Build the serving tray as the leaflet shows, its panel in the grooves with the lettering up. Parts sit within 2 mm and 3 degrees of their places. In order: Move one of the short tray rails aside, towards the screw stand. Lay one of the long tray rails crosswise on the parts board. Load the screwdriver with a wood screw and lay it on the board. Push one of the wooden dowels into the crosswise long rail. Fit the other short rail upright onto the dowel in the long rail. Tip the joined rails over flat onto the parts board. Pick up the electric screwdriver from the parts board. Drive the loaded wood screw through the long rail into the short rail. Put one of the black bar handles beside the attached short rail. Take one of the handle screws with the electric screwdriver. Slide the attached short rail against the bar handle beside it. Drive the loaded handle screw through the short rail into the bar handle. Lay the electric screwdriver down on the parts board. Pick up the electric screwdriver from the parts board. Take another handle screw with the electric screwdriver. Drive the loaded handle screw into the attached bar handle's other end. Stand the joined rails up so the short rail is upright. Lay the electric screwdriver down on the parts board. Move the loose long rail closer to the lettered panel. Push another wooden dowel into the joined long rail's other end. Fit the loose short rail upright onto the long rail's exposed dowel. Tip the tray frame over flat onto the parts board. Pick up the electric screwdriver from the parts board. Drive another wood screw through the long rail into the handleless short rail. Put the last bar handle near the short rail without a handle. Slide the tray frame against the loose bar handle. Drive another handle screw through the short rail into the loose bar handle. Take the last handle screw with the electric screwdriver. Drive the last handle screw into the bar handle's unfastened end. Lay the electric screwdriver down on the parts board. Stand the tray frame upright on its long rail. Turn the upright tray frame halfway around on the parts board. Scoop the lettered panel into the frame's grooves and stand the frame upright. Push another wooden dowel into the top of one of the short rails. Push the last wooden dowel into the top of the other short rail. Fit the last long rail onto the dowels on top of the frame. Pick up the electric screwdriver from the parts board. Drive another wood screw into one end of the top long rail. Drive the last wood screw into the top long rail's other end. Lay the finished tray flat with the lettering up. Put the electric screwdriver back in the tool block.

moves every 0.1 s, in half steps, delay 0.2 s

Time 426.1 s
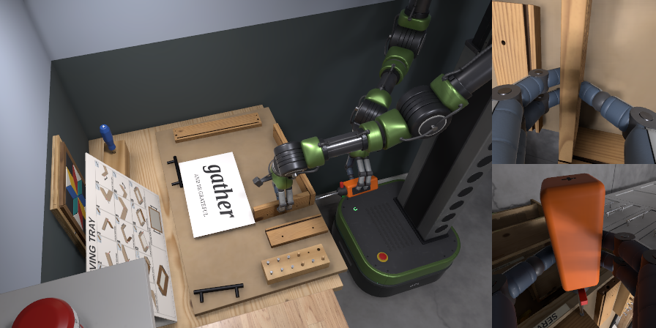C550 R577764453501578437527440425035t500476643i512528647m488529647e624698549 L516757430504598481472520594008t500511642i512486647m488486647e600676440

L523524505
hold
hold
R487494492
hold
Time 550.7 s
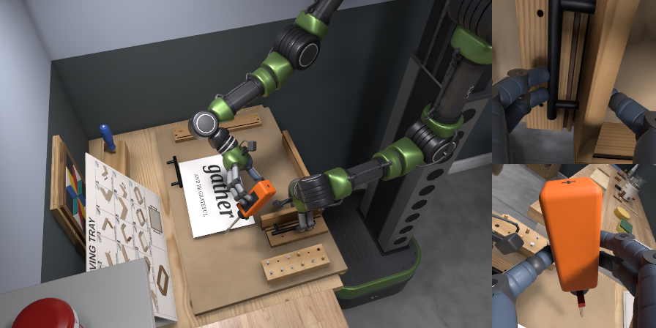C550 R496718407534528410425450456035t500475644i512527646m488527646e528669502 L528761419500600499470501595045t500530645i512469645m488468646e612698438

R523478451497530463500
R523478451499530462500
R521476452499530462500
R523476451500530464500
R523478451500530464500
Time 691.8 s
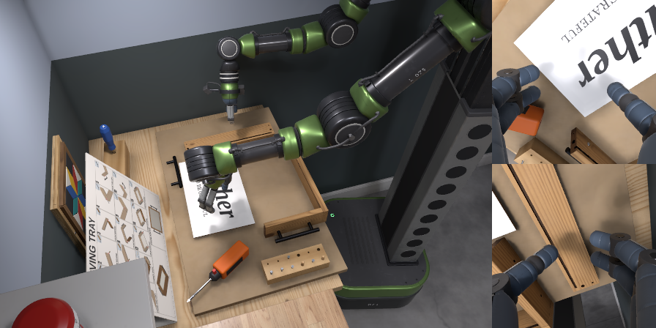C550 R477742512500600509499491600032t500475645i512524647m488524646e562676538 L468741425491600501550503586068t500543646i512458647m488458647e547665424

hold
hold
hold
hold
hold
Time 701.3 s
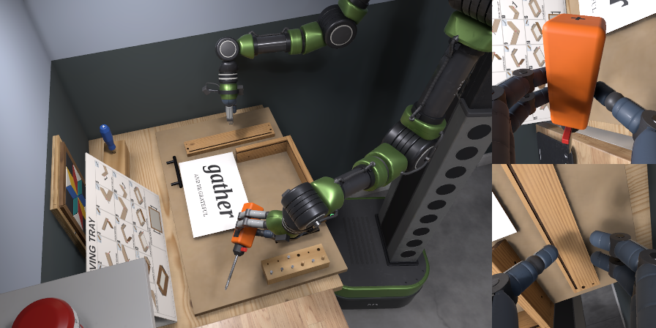C550 R477742511500600509499491600032t500475645i512524647m488524646e562676538 L493720388425559530563578505036t500526644i512473646m488473646e592685423

L537464504538476516500
L535466502538474516500
L537468504539474514500
L537470502541474513500
L537472502541474513500t500465483i500531488m500531488
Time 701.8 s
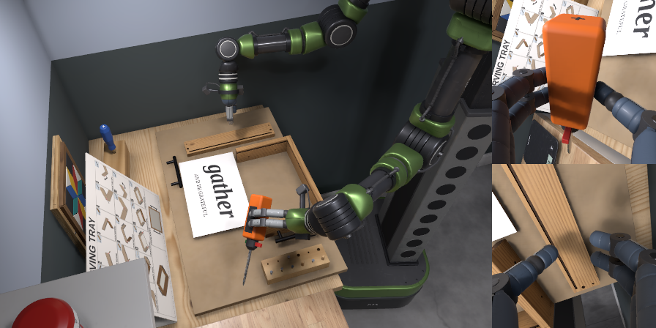C550 R477742511500600509499491600032t500475645i512524647m488524646e562676538 L501712388413540529548578540036t500526644i512473646m488473646e600687426

L537476502540474511500
L537480502540474511500
L536484504539474509500
L535486502539474509500
L535488502539474507500
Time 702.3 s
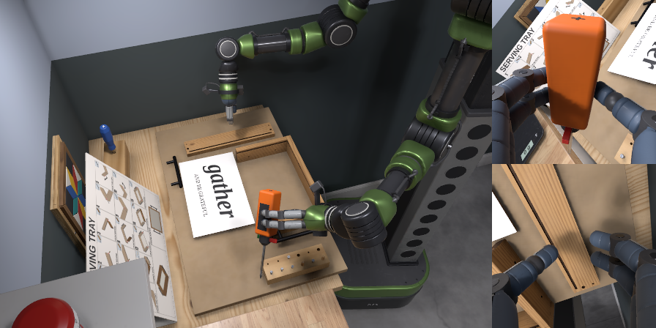C550 R477742511500600509499491600032t500475645i512524647m488524646e562676538 L508708388406526521533565569036t500526644i512473646m488473646e606688432

L534492501541474507500
L532494501541474507500
L532498501542474504500
L530500502542472504500
L530504502541472502500
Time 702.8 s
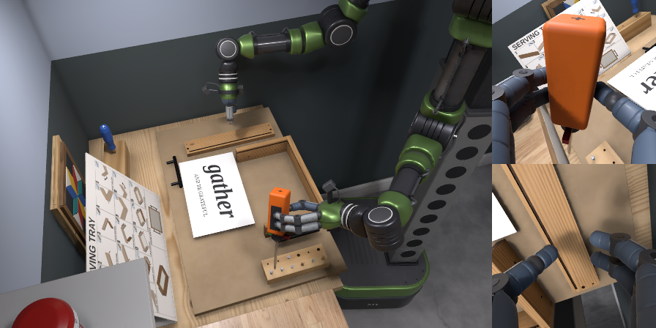C550 R477742511500600509499491600032t500475645i512524647m488524646e562676538 L514707387402517508515543589036t500526644i512473646m488473646e611687440

L529506503539472503500
L528508501539472503500
L526510501539474501500
L526514501536474500500
L522520501532478499500
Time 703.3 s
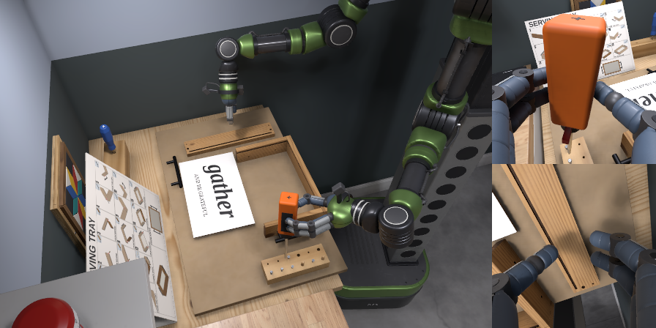C550 R477742512500600509499491600032t500475645i512524647m488524646e562676538 L519708387401516495498518598036t500526644i512473646m488473646e615686448

L516532503522484501500
L509538501
L505530502
L504516501
hold
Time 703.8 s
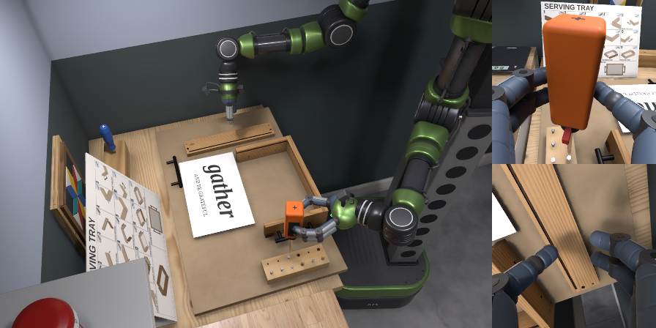C550 R477742512500600509499491600032t500475645i512524647m488524646e562676538 L521715387402517487487503599036t500526644i512473646m488473646e616686452

hold
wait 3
L501498502
L501500502
hold
hold
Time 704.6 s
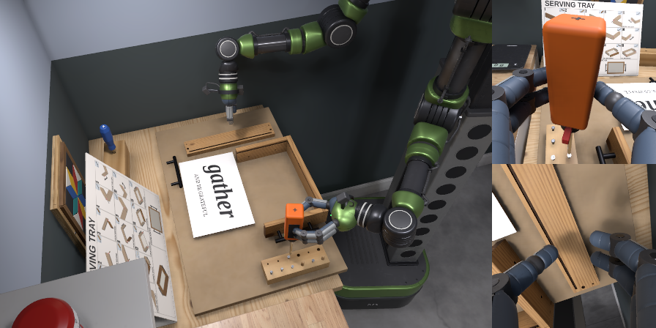C550 R477742512500600509499491600032t500475645i512524647m488524646e562676538 L521716387402517487487504599036t500526644i512473646m488473646e616686452

hold
L501506502
L500512500
L500516500
L500514500
hold
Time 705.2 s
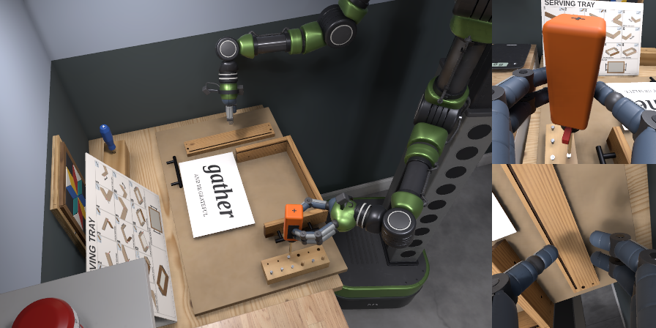C550 R477742512500600509499491600032t500475645i512524647m488524646e562676538 L521718387402517487487504599036t500526644i512473646m488473646e616686451

hold
hold
Lt500466484i500532487m500532487
hold
hold
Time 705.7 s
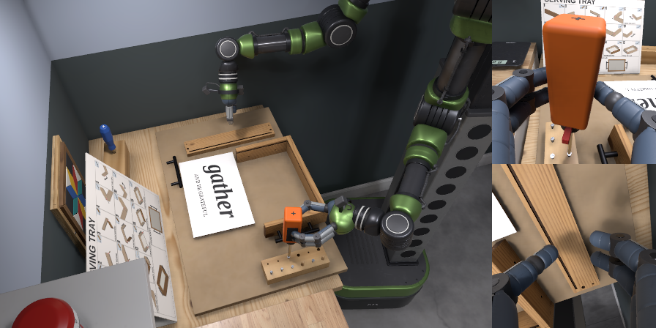C550 R477742512500600509499491600032t500475645i512524647m488524646e562676538 L521719387402517487487504599036t500526644i512473646m488473646e616686451

L503498501
L503502501
L503504501
L503506501
hold
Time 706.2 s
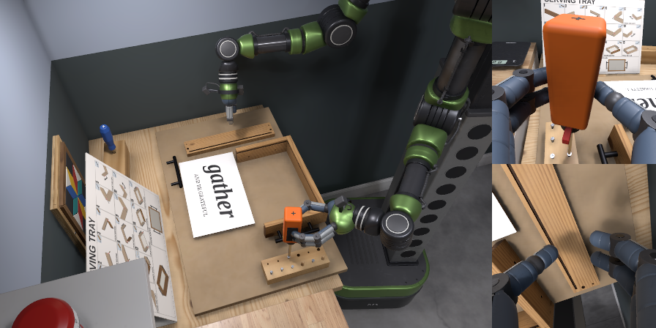C550 R477742512500600509499491600032t500475645i512524647m488524646e562676538 L521719387402517487487504599036t500526644i512473646m488473646e616686451

hold
hold
hold
hold
hold
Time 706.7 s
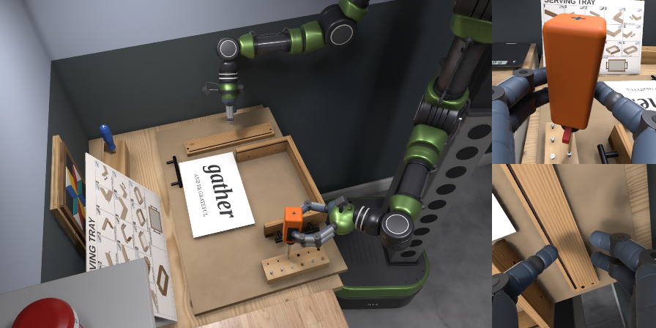C550 R477742512500600509499491600032t500475645i512524647m488524646e562676538 L521719387402517487487504599036t500526644i512473646m488473646e616686450

hold
L503502503
hold
hold
hold
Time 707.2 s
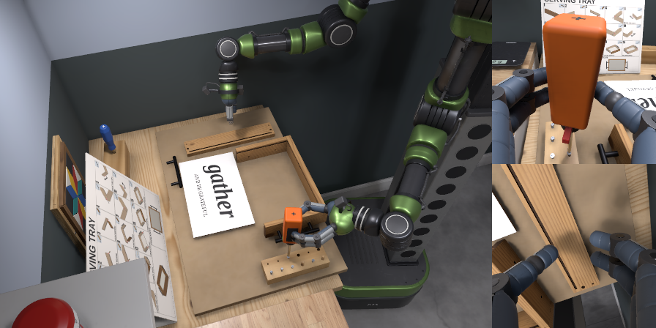C550 R477742512500600509499491600032t500475645i512524647m488524646e562676538 L521720387402517487487504599036t500526644i512473646m488473646e616686450

hold
L503504501
hold
hold
L502490499
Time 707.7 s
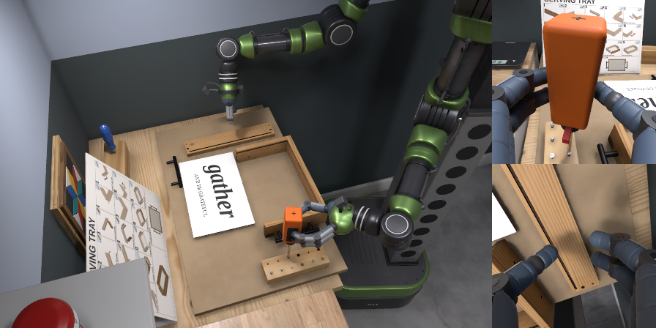C550 R477742512500600509499491600032t500475645i512524647m488524646e562676538 L521720387402517487487504599036t500526644i512473646m488473646e616686450

L502478499
L502466499
L502456499
L503450501
L503444503
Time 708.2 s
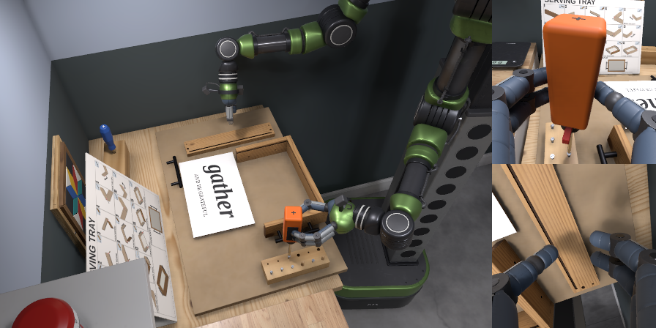C550 R476742511500600509499491600032t500475645i512524647m488524646e562676538 L521717387402517487487504599036t500526644i512473646m488473646e616686451

L503444503
L503450501
L503466501
hold
L503492501
